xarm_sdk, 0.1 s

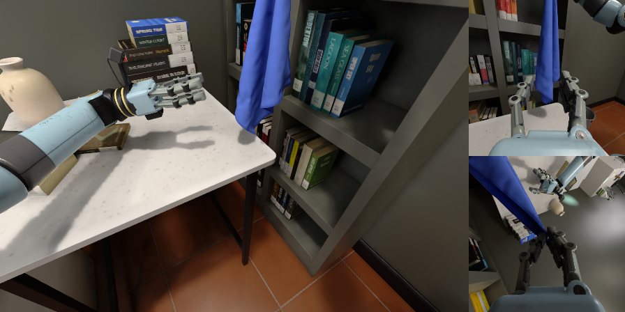R 603 69 1157, -6 80 -60, -75 36 55, 3. L 553 206 921, 37 -91 21, -93 -37 0, 50. Head 15 42. Camera 156 22 1100, 72 19 -67, 26 -97 0
right.set_servo_cartesian([602.6, 69.3, 1157.0, 137.4, 35.1, -143.6])
right.set_gripper_position(21)
left.set_servo_cartesian([552.7, 205.8, 921.2, 1.0, -78.0, 110.9])
left.set_gripper_position(409)
head.move(15.0, 42.0)

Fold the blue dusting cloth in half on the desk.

right.set_servo_cartesian([602.6, 69.0, 1157.0, 137.4, 35.1, -143.6])
right.set_gripper_position(0)
